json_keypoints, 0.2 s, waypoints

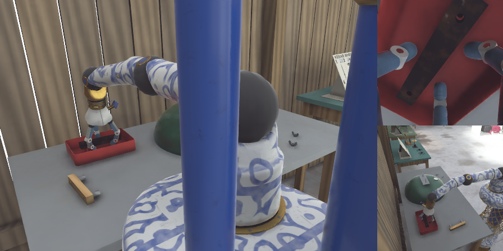R 767 14 40, 21 -3 -98, -98 2 -21, 62, tips 0 -38 147, 34 19 146, -34 19 147. Base. Camera -257 302 481, 78 -51 -36, -56 -83 -3
{"arm": {"points": [742.1, 16.8, 157.5, 806.7, 12.7, 48.5, 726.8, 14.3, 31.6], "thumb": [0.0, -38.3, 146.5], "index": [34.0, 19.4, 146.3], "middle": [-33.6, 19.5, 146.6]}, "base": [0.0, 0.0, 0.000]}

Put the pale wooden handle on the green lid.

{"arm": {"points": [741.1, 16.5, 166.2, 805.5, 12.3, 57.2, 726.2, 14.0, 40.5], "thumb": [0.0, -38.6, 146.5], "index": [34.2, 19.7, 146.6], "middle": [-33.8, 19.3, 146.8]}, "base": [0.0, 0.1, 0.000]}
